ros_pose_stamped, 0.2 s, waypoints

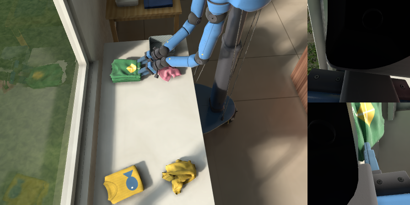R 546 -60 71, 86 -2 -51, 51 -1 86, 23. L 540 54 71, 86 -2 -52, -52 2 -86, 24. Base. Camera 407 1431 1676, 2 -56 -83, -100 3 -5
right_pose: {position: {x: 0.5457, y: -0.0603, z: 0.0714}, orientation: {x: 0.621, y: 0.609, z: 0.344, w: 0.353}}
right_gripper: {position: 0.0235}
left_pose: {position: {x: 0.5401, y: 0.0536, z: 0.0707}, orientation: {x: -0.609, y: 0.623, z: -0.350, w: 0.345}}
left_gripper: {position: 0.0237}
base: {forward: 0.0000, left: 0.0000, turn_left: 0.000}

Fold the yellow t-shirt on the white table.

right_pose: {position: {x: 0.5275, y: -0.0594, z: 0.0731}, orientation: {x: 0.621, y: 0.609, z: 0.345, w: 0.353}}
left_pose: {position: {x: 0.5219, y: 0.0545, z: 0.0723}, orientation: {x: -0.609, y: 0.622, z: -0.350, w: 0.346}}
base: {forward: 0.0000, left: -0.0001, turn_left: 0.000}
